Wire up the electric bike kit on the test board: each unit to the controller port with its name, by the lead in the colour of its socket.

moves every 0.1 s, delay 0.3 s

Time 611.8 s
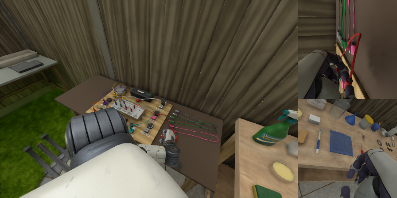C544 R636589173500600500585500552006t518532606i518562608m507544574r490540566l478539559e563573106 L525675345450569553430504429002t520466606i522443608m507455562r490457556l478458551e450631306 E558543

L485465523498490483500t501487493
L483472528497490483500
L480480534497490483500e477485506
L478486537497490482500e475484504
L476491540497489483500e476485500
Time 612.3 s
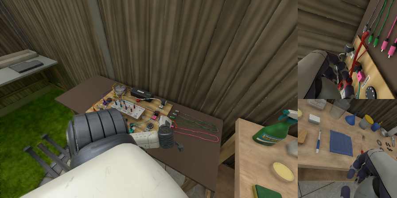C544 R636589173500600500585500552006t518532606i518562608m507544574r490540566l478539559e563573106 L520655354464584541446518418002t520466606i522443608m507455562r490457556l478458551e442627308 E558543

L474493541497489482500e479487496
L474495542498489483500e481489494
L474496542498490483500t501486492i500514491
L474497543498490483500t501487493i500512492
L473499543497490482500
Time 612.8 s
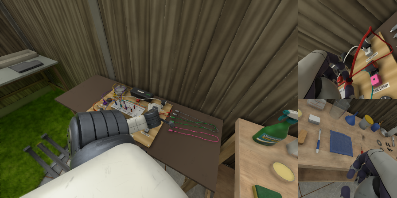C544 R636589173500600500585500552006t518532606i518562608m507544574r490540566l478539559e563573105 L509649372485594531469526409002t520466606i522443608m507455562r490457556l478458551e431619309 E558543

L473501542497490482500t501485491i503513492
L474502543497490483500t500485491e497498500
L473504544498489483500e499498504
L473505544498489483500
L473506544497489482500t500482489i503515490
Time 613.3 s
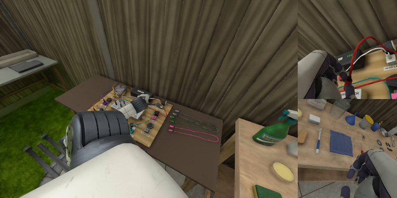C544 R636589173500600500585500552006t518532606i518562608m507544574r490540566l478539559e563573106 L498649393509596526493526404002t521466606i518443607m507455562r490457556l478458551e426617306 E558543

L473506544497490482500t500480487i504518488
L474509543498490482500t501477484i505520485
L474512542498489483500t501475482i505523483
L476516539497489483500t502472479i506524480
L478521536497490483500e510497519
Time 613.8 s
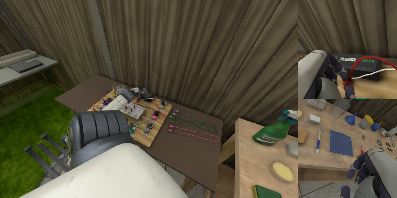C544 R636589173500600500585500552006t518532606i518562608m507544574r490540566l478539559e563573106 L485651415533591524517519403002t521466606i519443607m507455562r490457556l478458551e427616310 E558543

L482529529498490484500t502470477i507526479e512499517
L486535523498491485500e515502514
L490534516498492488500e515504512
L493528511498494491500e512502510
L497517505499496495500
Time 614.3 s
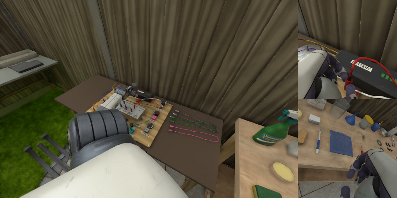C544 R636589173500600500585500552006t518532606i518562608m507544574r490540566l478539559e563573105 L475661433554580528538507408001t522465607i518443608m507455562r490457556l478458551e431615318 E558543

Lt500474479i506525481r500499499
L500501500t499478483i505522485m500499499r500499498l500499499
L500499500500500500500t498481486i504518488m500499498
L500500500t497485490i503515492m500499499
hold
